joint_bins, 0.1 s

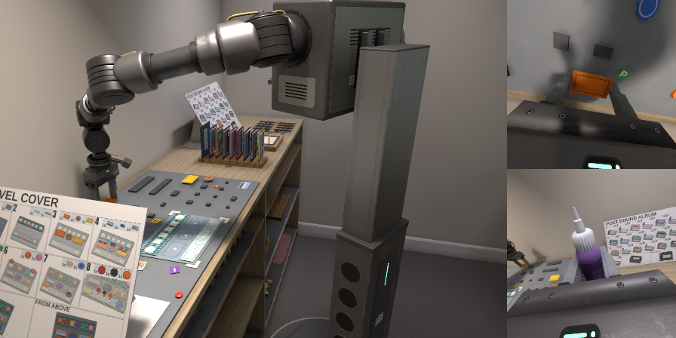R joints 46 72 -76 123 15 -13 -115, 556 -280 1214, 82 56 -14, 57 -82 0, 32. L joints 73 47 -106 62 -59 2 136, 541 500 926, 1 1 -100, -50 87 0, 69. Torso joints 931. Base. Camera -544 903 1467, 66 -65 -38, -70 -71 0

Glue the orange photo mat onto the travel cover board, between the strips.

128 128 128 128 128 128 128 0 124 140 132 153 128 116 138 152 128 128 128 128
